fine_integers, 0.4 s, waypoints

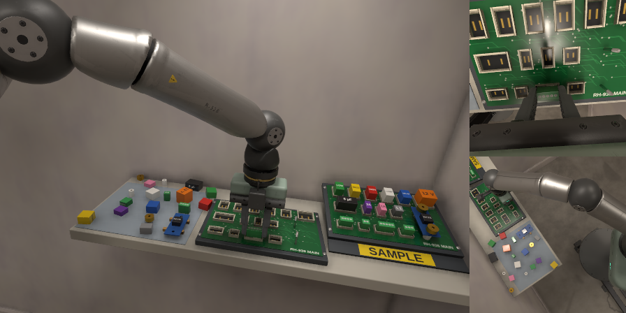R 685 -147 37, 0 0 -100, 66 -75 0, 33. Base. Camera 323 -486 401, 61 70 -37, 77 -63 6
68472,-14685,3681,-29412,-11034,-70,3254,0,0,0

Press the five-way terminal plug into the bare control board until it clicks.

68469,-14683,3881,-29415,-11032,-47,4754,-5,2,0
